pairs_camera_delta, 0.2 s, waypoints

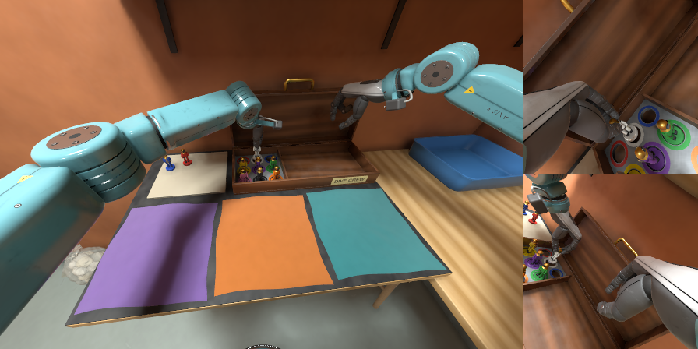R 218 -154 499, -16 53 83, -52 -76 38, 11, tips 15 28 124, 16 65 125, 7 44 74. L -15 -107 608, 1 67 74, -13 74 -66, 7, tips 15 -36 124, 21 -58 125, 4 -58 125. Base. Head -3 43. Camera 426, 0 -73 -68

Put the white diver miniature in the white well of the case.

R: position x=-1 y=-1 z=-1 rotation rx=+0.4 ry=+0.0 rz=+0.3 grip=+1 thumb thumb_x=+0 thumb_y=+0 thumb_z=+0 index index_x=+0 index_y=+0 index_z=+0 middle middle_x=+0 middle_y=+0 middle_z=-1 | L: position x=-1 y=+5 z=+4 rotation rx=+0.1 ry=+0.0 rz=+0.0 grip=-7 thumb thumb_x=+0 thumb_y=-8 thumb_z=-2 index index_x=+0 index_y=+4 index_z=-1 middle middle_x=+0 middle_y=+4 middle_z=-2 | base forward=+0 left=+0 turn_left=+0.0 | head pan=+0.0 tilt=-0.1
